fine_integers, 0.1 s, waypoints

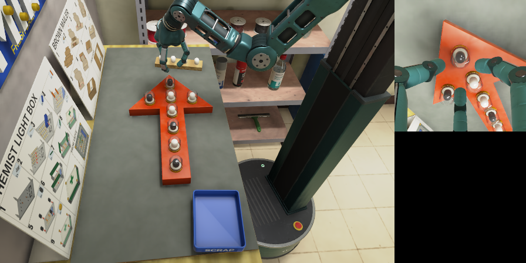R 458 -265 144, 0 0 -100, -36 93 0, 46, tips 0 -32 152, 27 16 152, -27 16 152. Base. Camera 677 546 751, -26 -60 -76, -94 33 6
45836,-26543,14401,5750,-30874,-42,4578,0,-3153,15233,2685,1550,15223,-2688,1552,15222,0,0,0

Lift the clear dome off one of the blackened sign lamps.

45984,-26546,14396,5743,-30861,66,4605,0,-3162,15232,2725,1553,15232,-2726,1554,15231,-54,0,11
